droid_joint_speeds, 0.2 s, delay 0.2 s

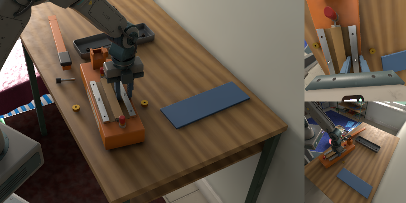R joints 50 27 26 116 -19 40 -61, 452 -223 73, 0 0 -100, 77 -64 1, 26. Torso joints 449. Base. Camera -327 -757 909, 64 36 -68, 52 -86 4

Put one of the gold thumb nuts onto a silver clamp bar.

[0.11, -0.16, 0.12, -0.06, 0.12, 0.22, -0.19, 0.68, 0.000, 0.000, 0.000, 0.00]
